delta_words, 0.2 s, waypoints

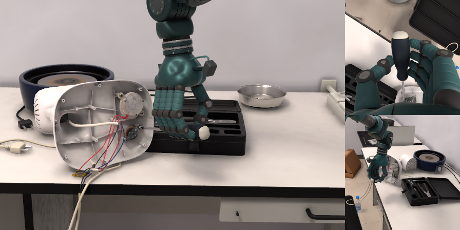R 38 376 1007, 15 97 -18, -82 2 -57, 24, tips 0 -24 145, 35 18 146, 12 19 146, -12 18 146, -35 16 146. Camera 510, 1 33 94, 100 -2 0

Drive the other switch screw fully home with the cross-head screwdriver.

R left 5 down 1 near 3 tipaway 14 ccw 5 tipright 19 close 15t500527489i500489496m500485494r500489496l500489495
